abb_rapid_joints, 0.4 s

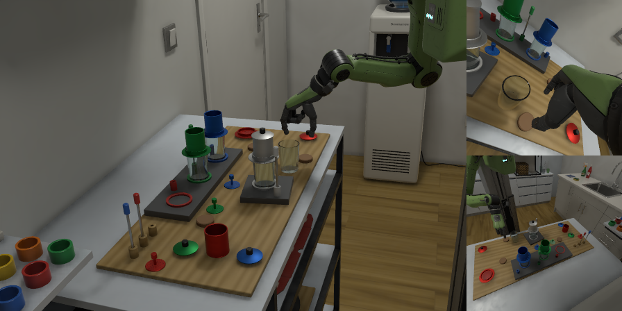R joints -20 28 130 -81 47, 363 -293 105, 0 0 -100, 86 -50 0, 39, tips 15 10 125, 15 83 125, 6 44 74, -10 40 66. Torso joints 845. Base. Camera 673 1111 709, -7 -90 -42, -99 11 -6
MoveAbsJ [-19.8,27.9,130.3,-80.9,46.7], vmax, fine, tool0;
g_MoveTo 38.5;
Set_thumb [15.2,9.9,124.7];
Set_index [15.1,83.5,125.4];
Set_middle [6.0,43.5,74.4];
Set_ring [-9.9,39.9,66.5];
Set_torso [845.0];
Set_base [0.0,0.0,0.0];

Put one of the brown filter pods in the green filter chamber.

MoveAbsJ [-25.6,26.8,125.2,-68.3,42.9], vmax, fine, tool0;
g_MoveTo 38.2;
Set_thumb [15.3,10.0,124.7];
Set_index [15.1,83.7,125.5];
Set_middle [6.3,43.5,75.0];
Set_ring [-9.9,39.8,66.6];
Set_base [-0.3,0.0,0.0];
